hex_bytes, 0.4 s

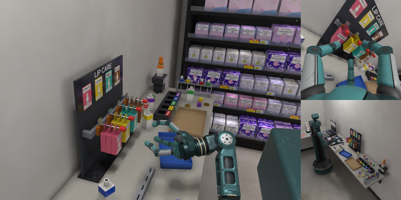R 36 478 750, -86 3 50, 48 -26 84, 63, tips 0 -40 152, 34 20 153, -34 20 153. Base. Camera 708, 2 41 91, 100 -5 0

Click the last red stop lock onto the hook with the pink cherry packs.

done
